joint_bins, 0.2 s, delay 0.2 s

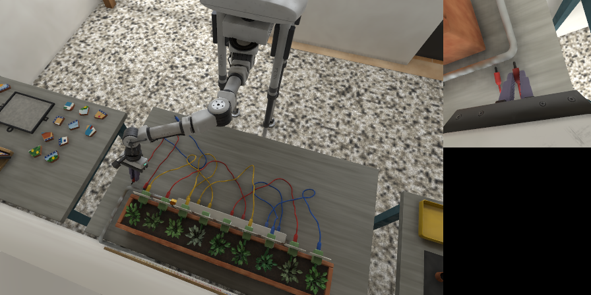R joints -8 98 97 69 102 72 -59, 903 -289 41, 43 -3 -90, -9 -100 -1, 12. Torso joints 596. Base. Camera 1179 252 1169, -42 -18 -89, -33 94 -3

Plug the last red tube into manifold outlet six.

113 142 114 151 124 128 128 0 128 128 128 128
